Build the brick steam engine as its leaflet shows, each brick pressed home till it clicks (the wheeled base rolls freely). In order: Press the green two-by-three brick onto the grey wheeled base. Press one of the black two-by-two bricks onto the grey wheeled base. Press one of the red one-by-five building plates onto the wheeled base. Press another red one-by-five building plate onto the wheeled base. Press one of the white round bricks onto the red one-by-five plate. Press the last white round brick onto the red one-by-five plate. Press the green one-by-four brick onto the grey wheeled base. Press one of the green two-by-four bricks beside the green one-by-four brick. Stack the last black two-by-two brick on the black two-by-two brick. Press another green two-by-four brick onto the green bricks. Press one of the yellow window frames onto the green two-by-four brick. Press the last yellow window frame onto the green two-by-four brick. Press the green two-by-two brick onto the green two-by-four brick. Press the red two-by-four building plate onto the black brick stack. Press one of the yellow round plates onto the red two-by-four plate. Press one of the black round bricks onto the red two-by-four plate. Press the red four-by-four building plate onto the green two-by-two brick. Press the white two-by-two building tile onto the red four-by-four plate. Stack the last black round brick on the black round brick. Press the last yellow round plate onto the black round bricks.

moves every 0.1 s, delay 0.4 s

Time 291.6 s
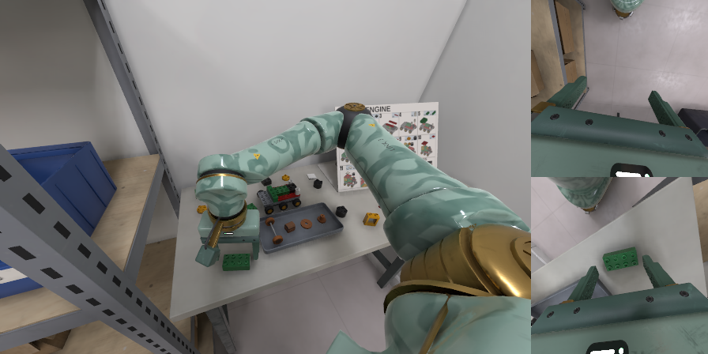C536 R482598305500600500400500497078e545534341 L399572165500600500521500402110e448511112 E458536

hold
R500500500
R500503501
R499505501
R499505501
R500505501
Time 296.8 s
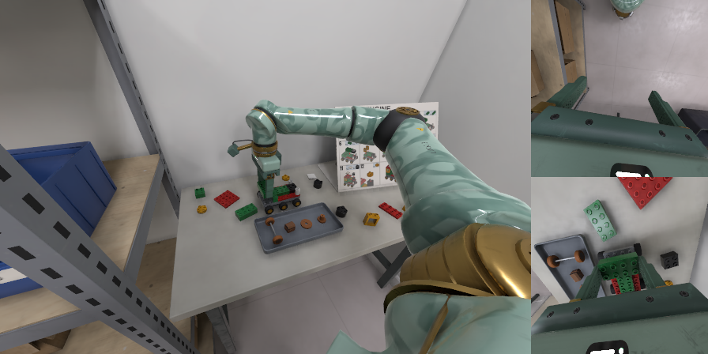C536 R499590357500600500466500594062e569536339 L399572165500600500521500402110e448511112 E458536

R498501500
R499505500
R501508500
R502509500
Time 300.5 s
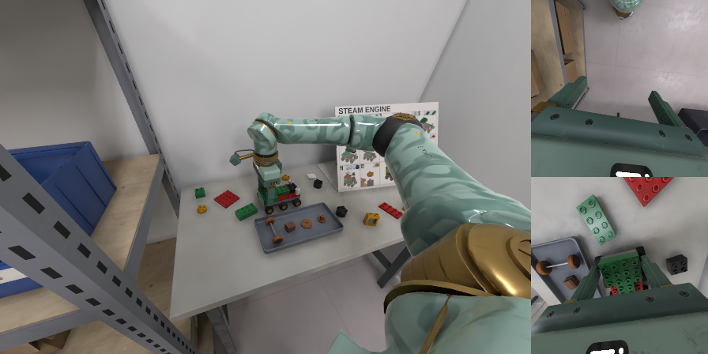C536 R499597357500600500467500594072e570539339 L400572165500600500521500402110e449511112 E458536

R501486524500497500500
R501496540500495500500
R502506548500494499500
R502511548500494500500
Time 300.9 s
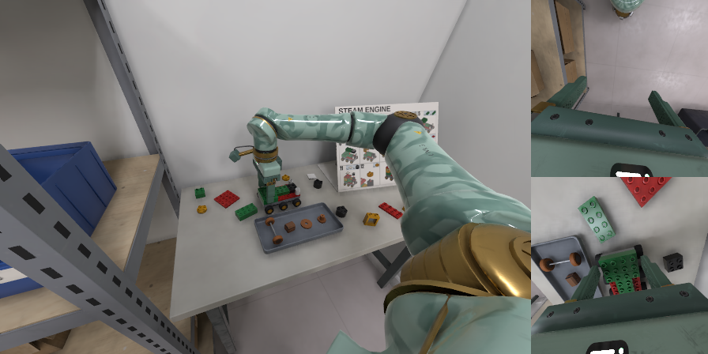C536 R499593358500600500467500594072e570537339 L399572165500600500521500402110e448511112 E458536

R502515540501495500500
R502517529501496500500
R501515518501497500500
R500511508
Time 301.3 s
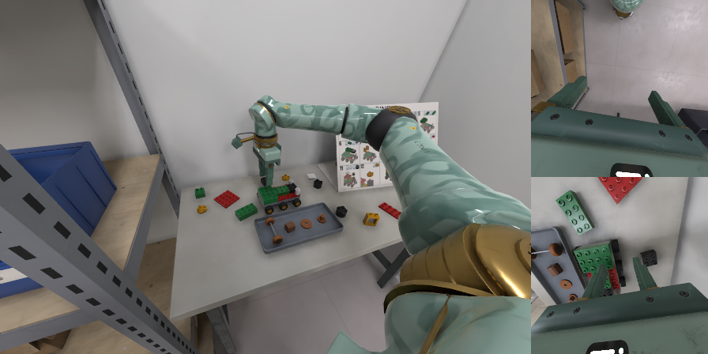C536 R500590372500600500461500592046e565535340 L399572165500600500521500402110e448511112 E458536

R500506503
hold
hold
hold
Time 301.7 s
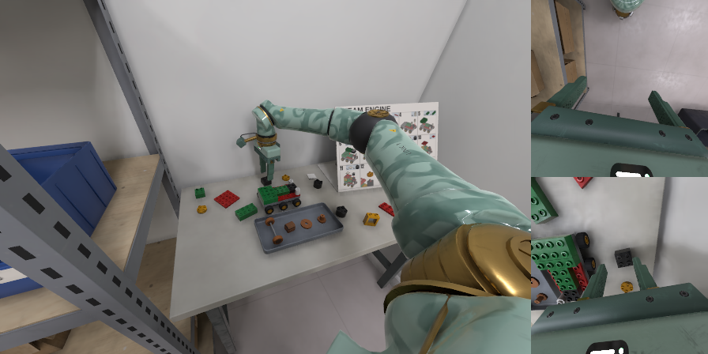C536 R500596385500600499455501589046e558538341 L400572165500600500521500402110e448511112 E458536

R500501500
R500503500
R500505501
R500506501
R500506501
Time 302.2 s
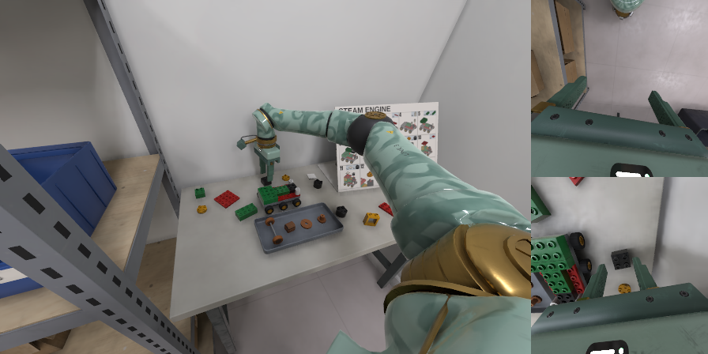C536 R500598386500600500455500589046e557539341 L399572165500600500521500402110e448511112 E458536

R500505500
R500505500
R500505500
R501505500
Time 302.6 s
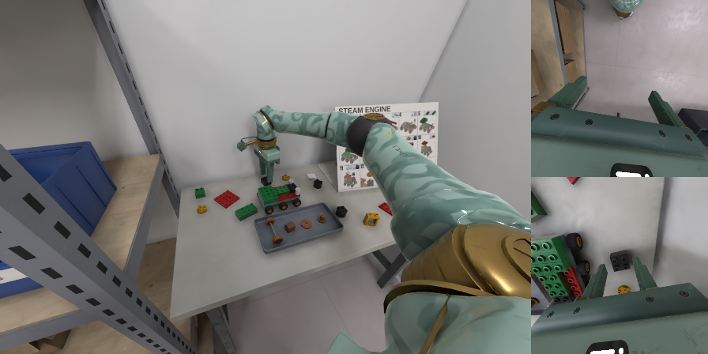C536 R500600386500600500455500589046e557540341 L399572165500600500521500402110e448511112 E458536

R501506500
R501505500
R500504500
R500503500
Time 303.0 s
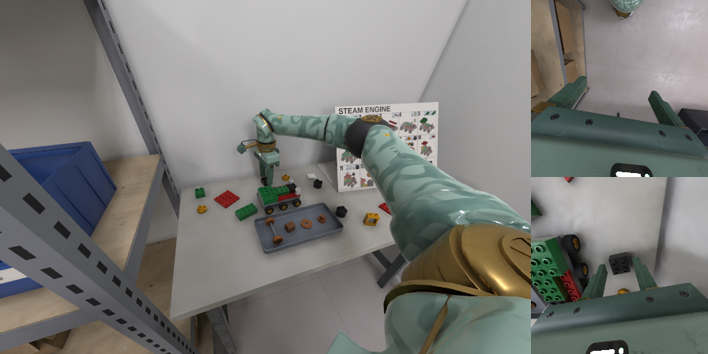C536 R500602386500600500455500589046e556541342 L399572165500600500521500402110e448511112 E458536

hold
hold
R500499500500500500460
R500499500500500500460
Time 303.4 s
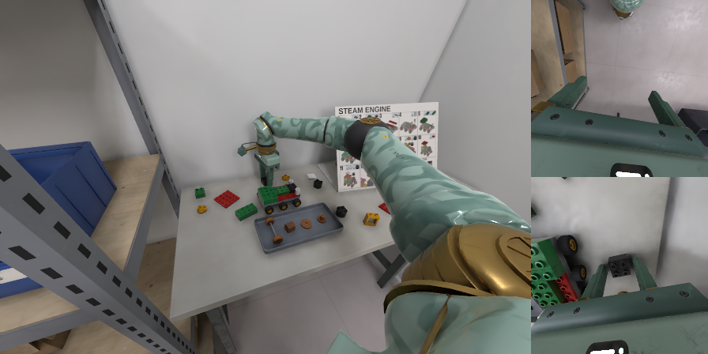C536 R500605386500600500455500589046e556542342 L399572165500600500521500402110e448511112 E458536

R500499499500500500490
R500500499500500500490
R501500500500500500490
hold
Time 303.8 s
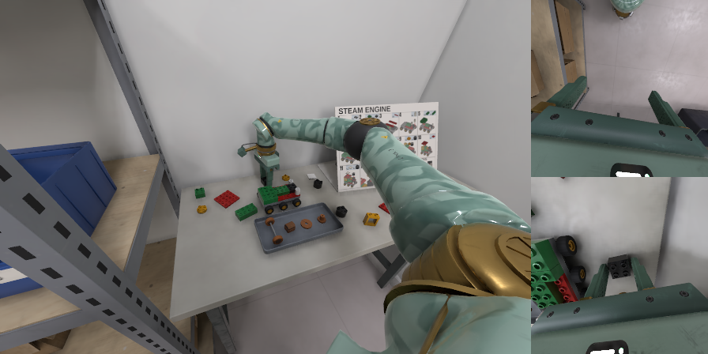C536 R500605387500600500455500589031e556542342 L399572165500600500521500402110e448511112 E458536

hold
hold
hold
R500495500
R500490499500501500500
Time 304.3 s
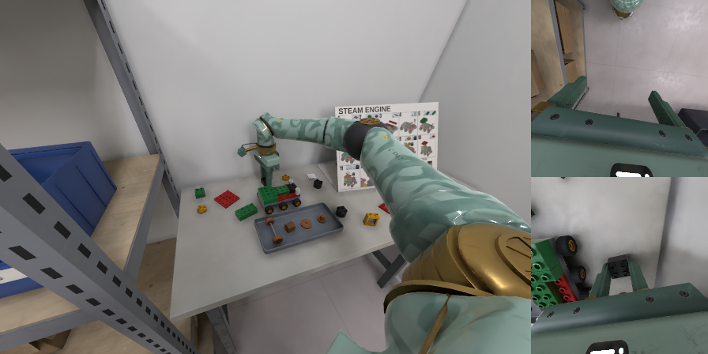C536 R500605386500600500455500589030e556542342 L399572165500600500521500402110e448511112 E458536

R502485497500507500500
R506483494500515501500
R510482490500525502500
R513481487500532502500
R514483485499535502500
R515485484499538502500e525495493
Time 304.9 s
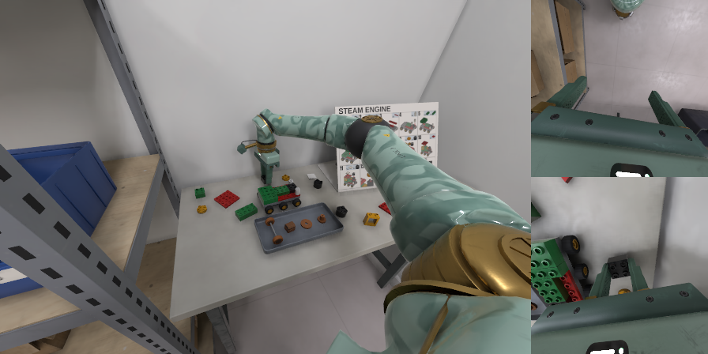C536 R500602386500600500459500591030e557540341 L399572165500600500521500402110e448511112 E458536

R516486484500539502500
R516487484500539502500
R516488484501539502500
R517488484501539501500
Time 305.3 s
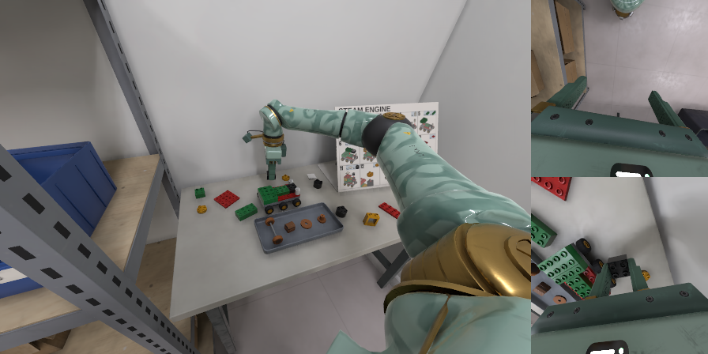C536 R505594381497600501501499600030e567539340 L399572165500600500521500402110e448511112 E458536

R519489483501538501500
R519491483501536501500
R516498485501530501500
R513504488500522500500
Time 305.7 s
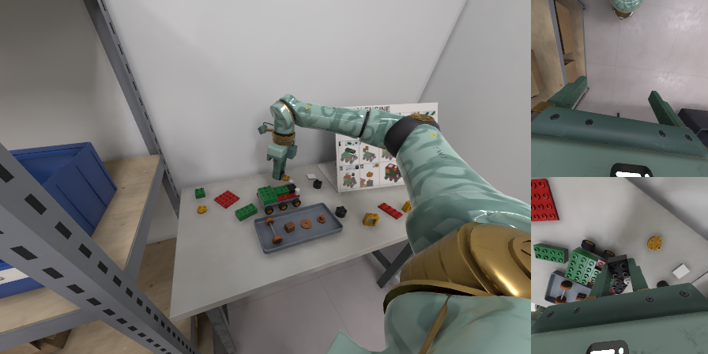C536 R512589375495600504555500583030e577538336 L399572165500600500521500402110e448511112 E458536

R508509493500512500500
R503509497500505500500
R500506499
hold
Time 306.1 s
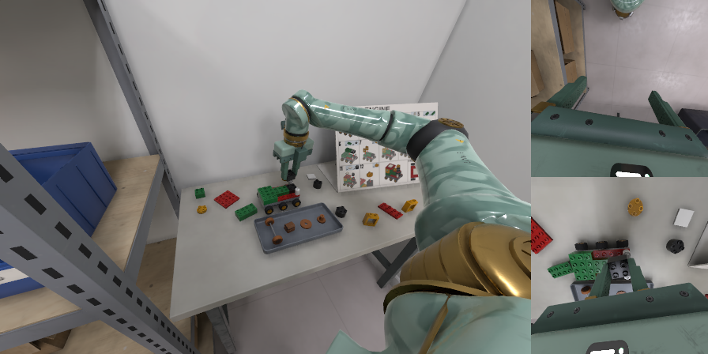C536 R519586368496600509590500544030e587540332 L399572165500600500521500402110e448511112 E458536

hold
hold
hold
R501502499
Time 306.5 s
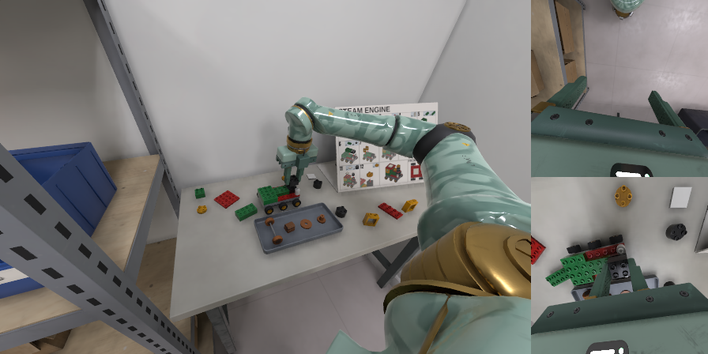C536 R521589366497600509594500534030e589541331 L399572165500600500521500402110e448511112 E458536

R502504498
R501504498
R500504499
R500503499
R501501498
R501500498497500499500
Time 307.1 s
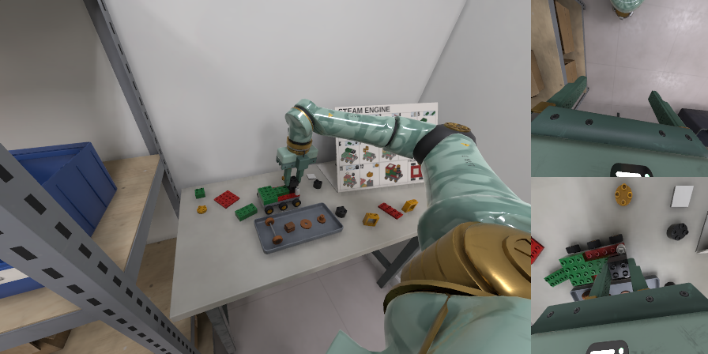C536 R522590366497600509594500534030e589541330 L399572165500600500521500402110e448511112 E458536

R500500499495500498500
R500500500494500498500
R500501500495500498500
R500501500497500499500
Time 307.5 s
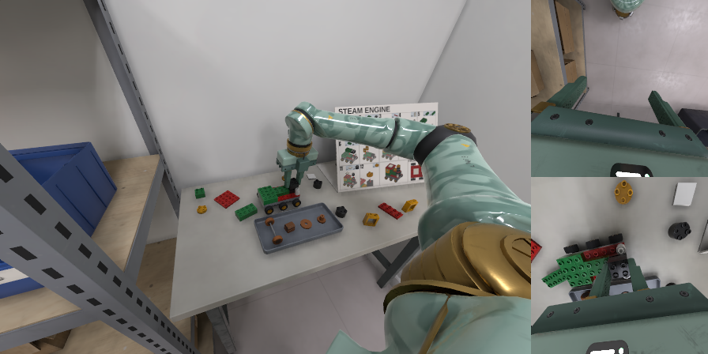C536 R522591365497600509594500534030e589541330 L399572165500600500521500402110e448511112 E458536

R500501500
R501501500
hold
hold
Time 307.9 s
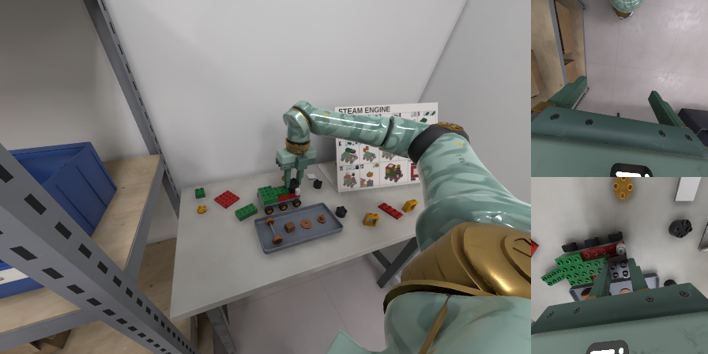C536 R522592365499600501594500534030e587541332 L399572165500600500521500402110e448511112 E458536

hold
R500504500
R500506500
R501507500
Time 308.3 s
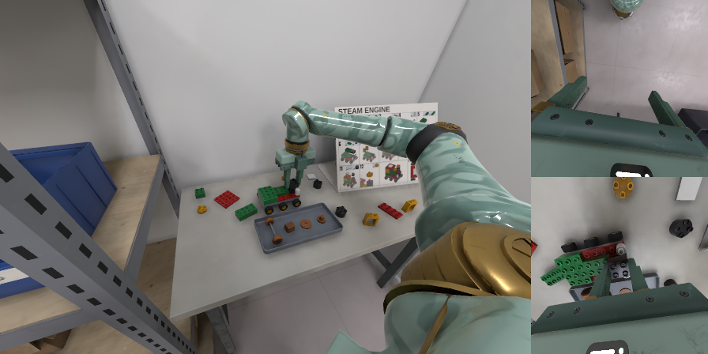C536 R522592365500600500594500534030e586541332 L399572165500600500521500402110e448511112 E458536

R501508500
R501508500
R501509500
hold
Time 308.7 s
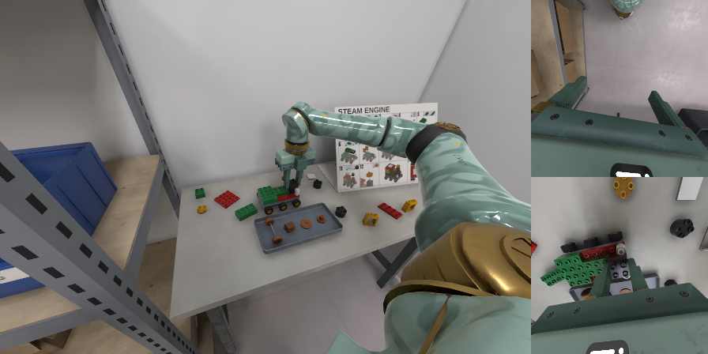C536 R521593365500600500594500534030e586541332 L399573165500600500521500402110e448511112 E458536

hold
hold
R502505500
R502501500499500499510
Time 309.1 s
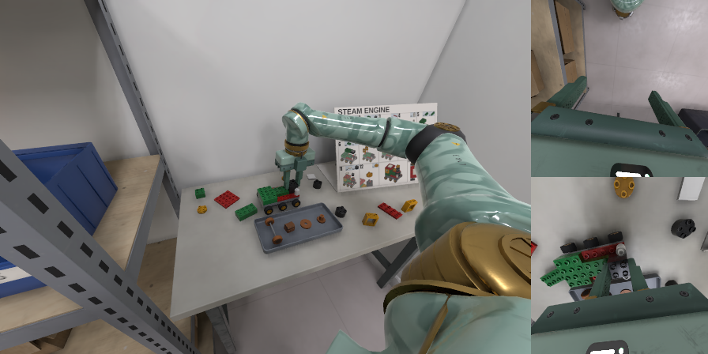C536 R521593365499600500594501534030e586542333 L399573165500600500521500402110e448511113 E458536

R502500500
hold
hold
R500498500
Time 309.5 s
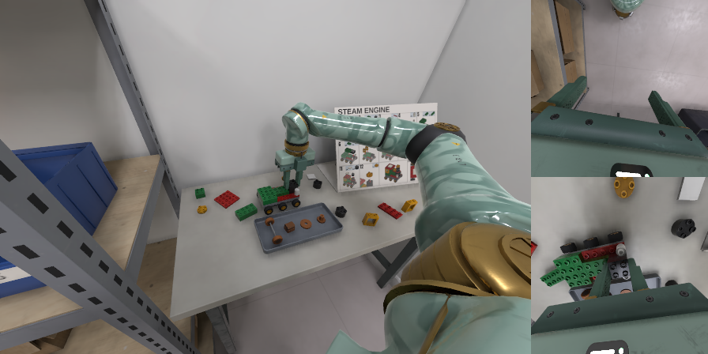C536 R521593365499600500594501534030e586541332 L399573165500600500521500402110e448511112 E458536

R500495500
R499489500
R495482498501504500500
R489478494501509500506
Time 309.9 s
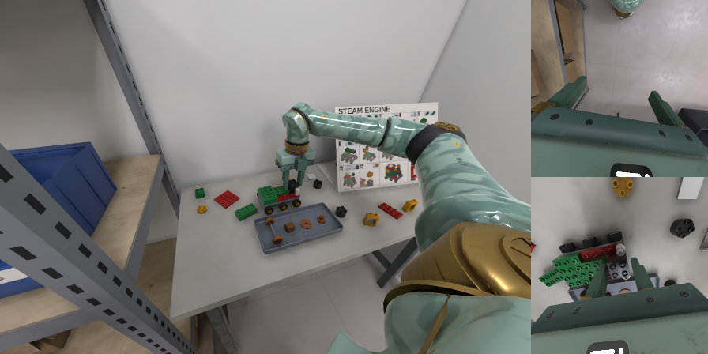C536 R522593365500600499594500534040e586541332 L399572165500600500521500402110e448511112 E458536

R478484488500518500500
R467492484500527500500e477494511
R462499482500533499500
R462502481500536500500
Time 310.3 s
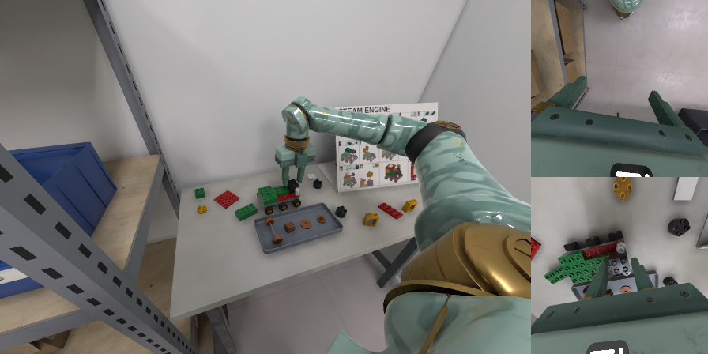C536 R521589365500600500595500532040e585540332 L399572165500600500521500402110e448511112 E458536

R463506481500537500500
R464508481500538500500
R465512482500537500500
R467517484500534501500
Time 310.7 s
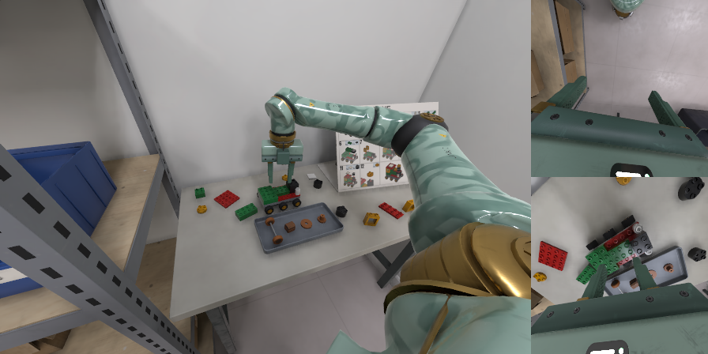C536 R509584358500600500600500496046e577538336 L400572165500600500521500402110e449510112 E458536

R475521488500528501500
R485522491500521500500
R492518495500514500500
R497512498500508501500
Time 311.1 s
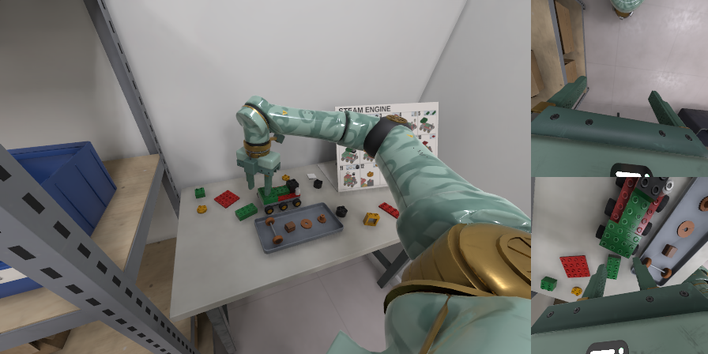C536 R493587350501600500583499444046e564541340 L400572165500600500521500402110e449511112 E458536

R499506500
R500502500
hold
hold
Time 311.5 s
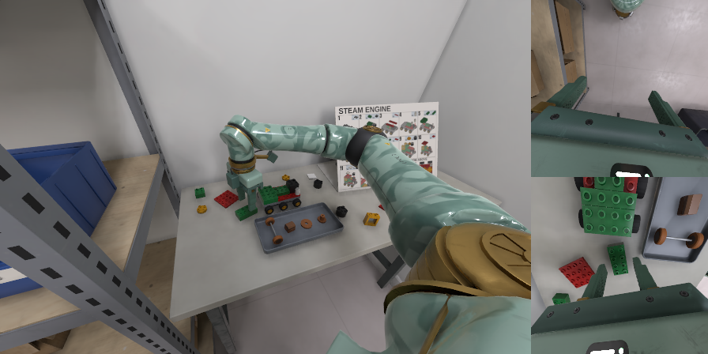C536 R485596346501600500560499420046e557547341 L400572165500600500521500402110e449511112 E458536

R501501500
R500503500
R500505499
R499506499
R499505500
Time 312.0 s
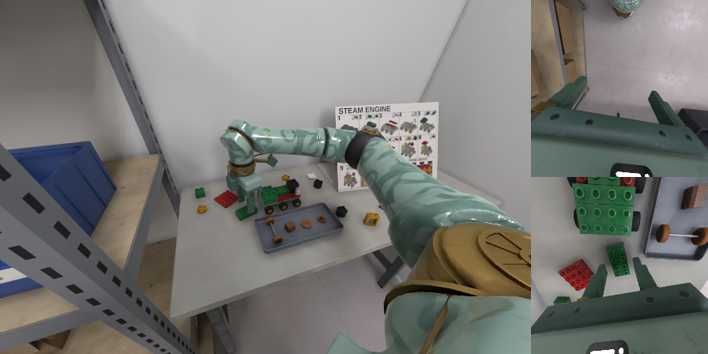C536 R484598346500600500557500418046e557548341 L400572165500600500521500402110e449511112 E458536

R500505500
R500505500
R500505500
R500505499
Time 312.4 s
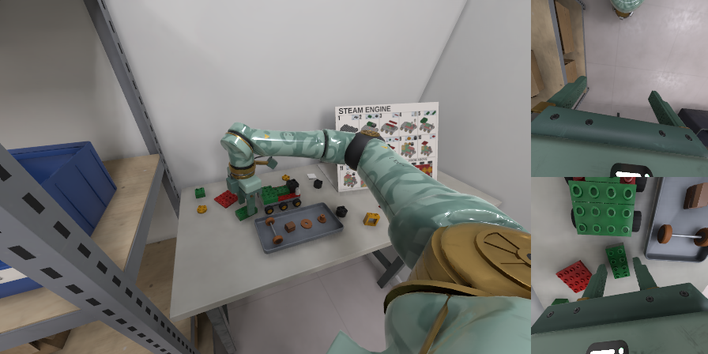C536 R484600346500600500557500418046e557549341 L400572165500600500521500402110e448511112 E458536

R501506499
R500505500
R500504500
hold
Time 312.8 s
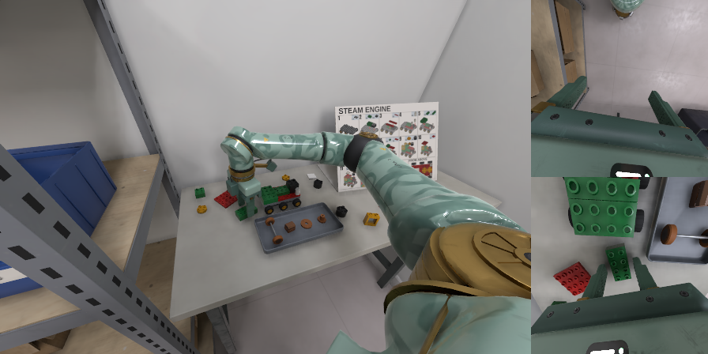C536 R484602346500600500557500418046e556550341 L400572165500600500521500402110e448511112 E458536

hold
R501500500500500500460
R501500500500500500460
R500500500500500500460
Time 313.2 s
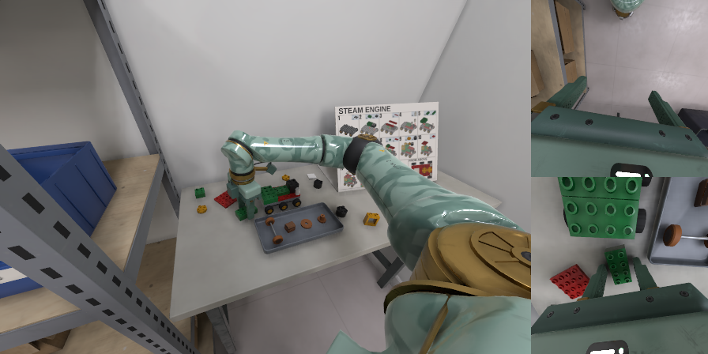C536 R484605346500600500557500418046e556551341 L400572165500600500521500402110e448511112 E458536

R500500500500500500490
R500499500500500500490
R500499499500500500490
hold
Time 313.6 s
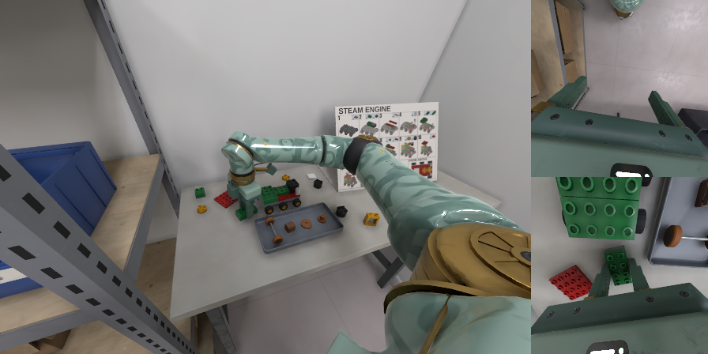C536 R484605346500600500557500418030e557551341 L400572165500600500521500402110e448511112 E458536

hold
R501500500
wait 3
R500495500
R500490500
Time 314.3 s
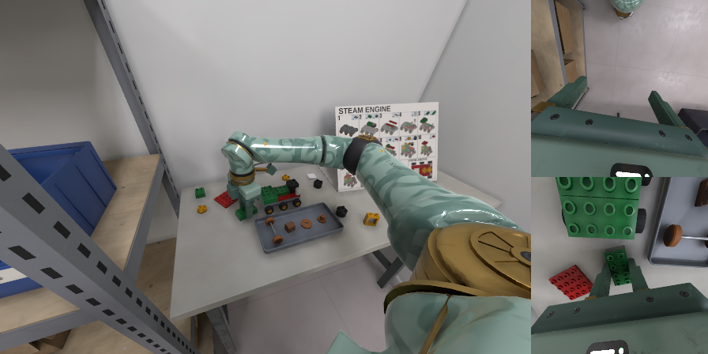C536 R484605346500600500557500418030e556551341 L400572165500600500521500402110e448511112 E458536

R501482500500502500500
R502473501500503500500
R507463504500505500500
R514458508500508499500
R525463513500510499500
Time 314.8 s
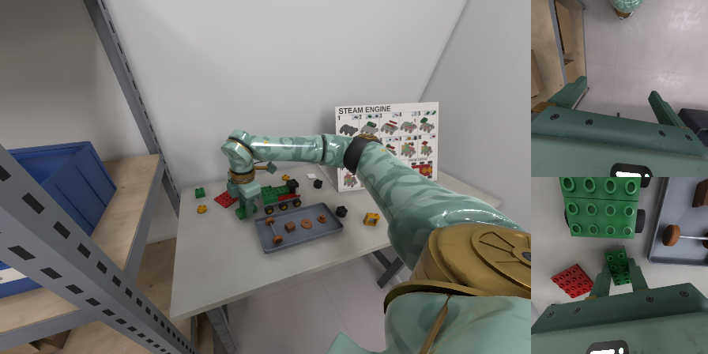C536 R484603346500600500557500418030e557551341 L400572165500600500521500402110e448511112 E458536

R534471519500510500500
R541482523500510500500
R542493523500509499500
R535505519500507499500
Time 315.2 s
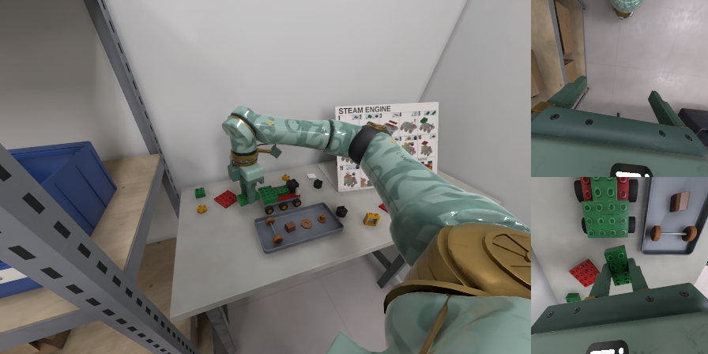C536 R487589348500600500551500414030e559544341 L400572165500600500521500402110e449511112 E458536

R526512513500505499500
R514513507
R505511502
R500506500
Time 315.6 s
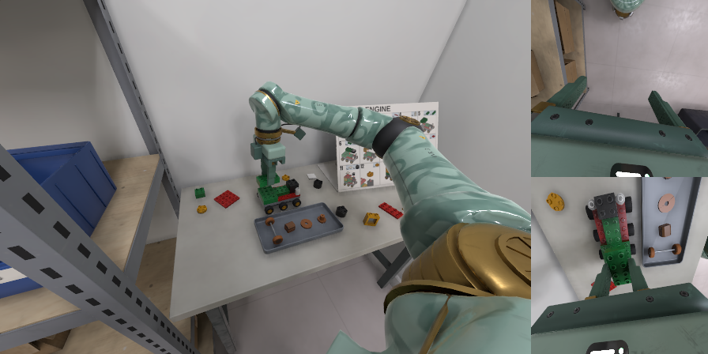C536 R503580357500600499538500407030e572540338 L400572165500600500521500402110e448511112 E458536

hold
hold
hold
R499500498
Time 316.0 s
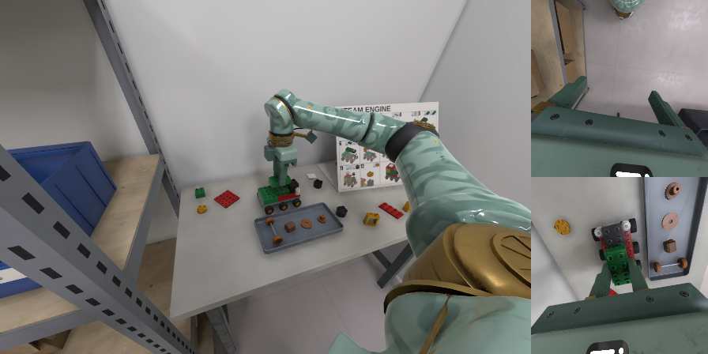C536 R510585361500600499534499406030e577542336 L400572165500600500521500402110e448511112 E458536

R499501498500501501500
R499505498
R501508499
R502509500
R502508501
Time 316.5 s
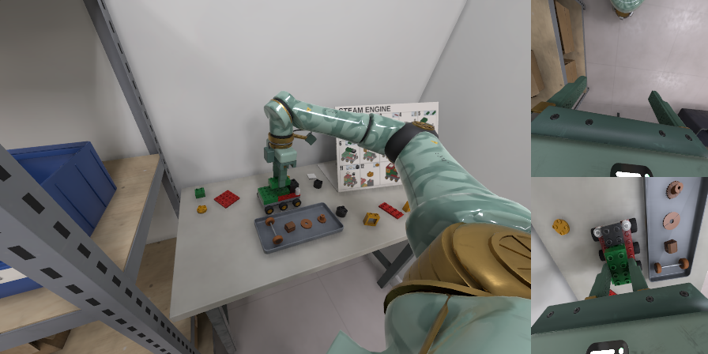C536 R510586361500600499534499406030e577542336 L400572165500600500521500402110e448511112 E458536

R501506501
R501505500
R501503501
R500502501
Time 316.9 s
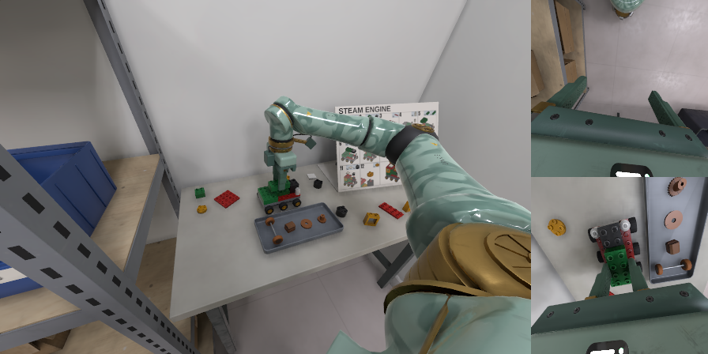C536 R510589360500600499533500406030e578543336 L400572165500600500521500402110e448511112 E458536

R500505501
R500509500
R501511500
R501514500500500499500
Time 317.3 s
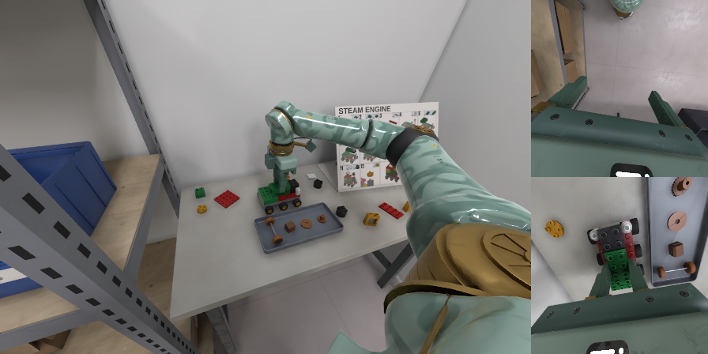C536 R510591361499600500533500406030e578544336 L400572165500600500521500402110e448511112 E458536

hold
hold
hold
R502513501
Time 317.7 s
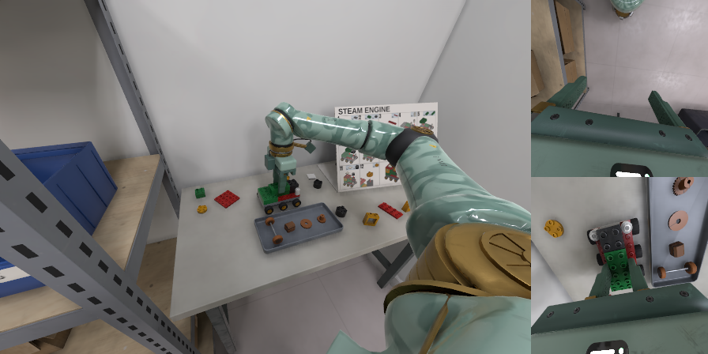C536 R510592361499600500533500406030e578545336 L399572165500600500521500402110e448511113 E458536

R502514501
hold
hold
R502507501
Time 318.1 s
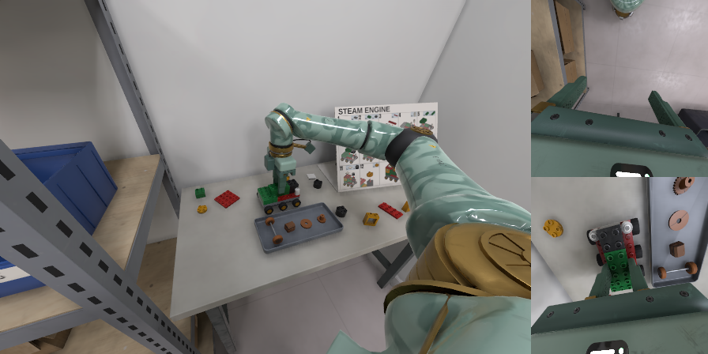C536 R510592361499600500533500406030e578545337 L399572165500600500521500402110e448511113 E458536

R502501501500500499510
R501500500
R500499500
R500498499
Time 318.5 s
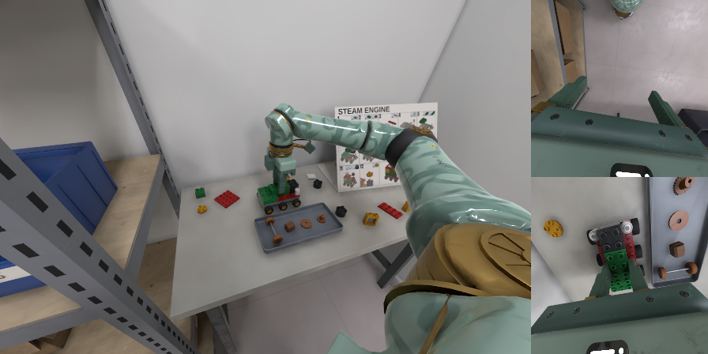C536 R510592361499600500533500406030e578545337 L399572165500600500521500402110e448511113 E458536

R500498500
R500495500
R501489500
R506481498500497500500
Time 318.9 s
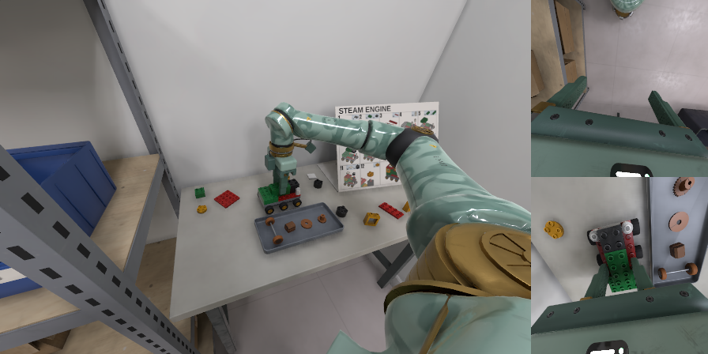C536 R511592361500600500533500406040e578545336 L400572165500600500521500402110e449510112 E458536

R514478495500494500506
R530483489500488500500
R545492484500482500500
R553500482499477500500
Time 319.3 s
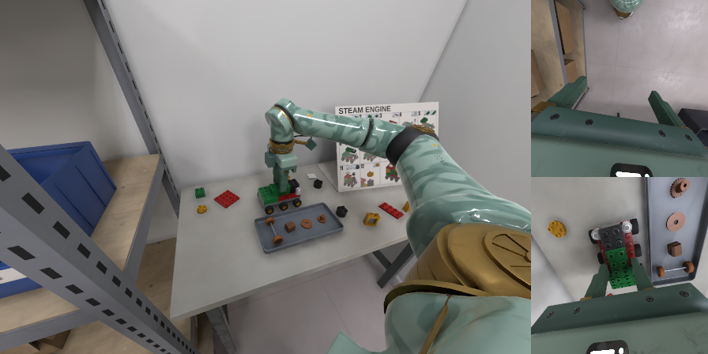C536 R511589361500600500533500406040e578544336 L400572165500600500521500402110e449511112 E458536

R553503481499475500500
R553505481499473500500
R553505481499472500500
R553505481499472499500e536502457
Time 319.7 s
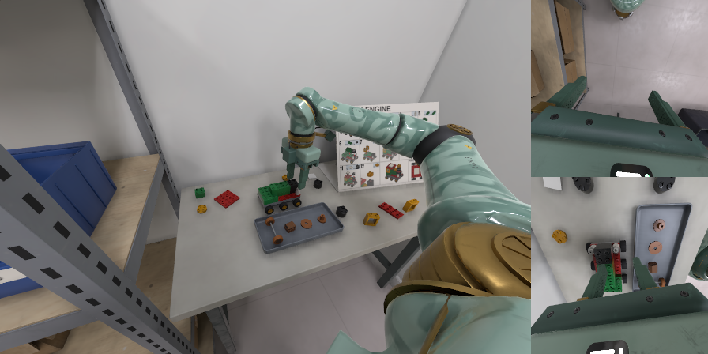C536 R525583356500600501552501415046e589542330 L400572165500600500521500402110e448511112 E458536

R553505482500473499500e533503453
R553506482500474500500
R551508481499476500500
R543510484499481499500
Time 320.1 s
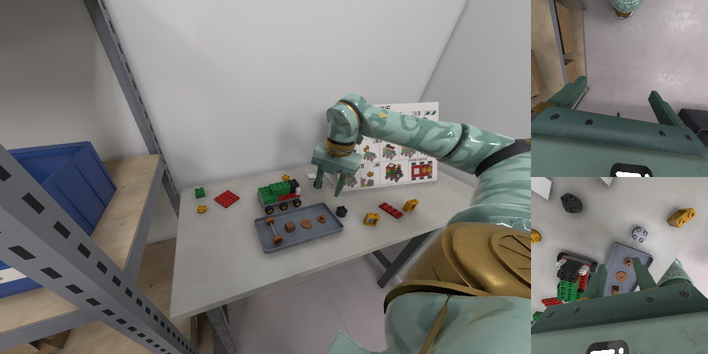C536 R548585348499600500581501442046e608542314 L399572165500600500521500402110e448511112 E458536

R533511488500487499500
R521511493500492500500e506502479
R511510496500495500500
R504507499
